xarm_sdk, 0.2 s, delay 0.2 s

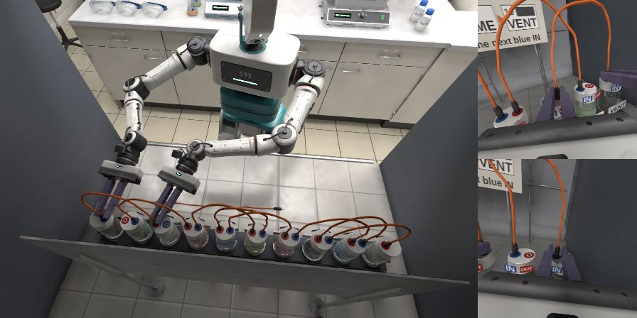R 775 -255 170, 98 10 -17, 10 -99 0, 21. L 735 -90 169, 98 -10 -17, -11 -99 0, 13. Base. Camera 903 232 907, -52 -18 -83, -33 94 1
right.set_servo_cartesian([775.1, -254.8, 169.6, -179.7, -80.2, 5.4])
right.set_gripper_position(139)
left.set_servo_cartesian([734.6, -90.3, 169.3, -178.7, -80.2, -7.4])
left.set_gripper_position(86)
base.move(0.0, 0.0, 0.0)

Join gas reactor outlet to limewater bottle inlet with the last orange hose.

right.set_servo_cartesian([769.4, -255.5, 170.2, -179.5, -80.1, 5.2])
right.set_gripper_position(142)
left.set_servo_cartesian([729.2, -89.7, 169.4, -178.6, -80.0, -7.5])
left.set_gripper_position(142)
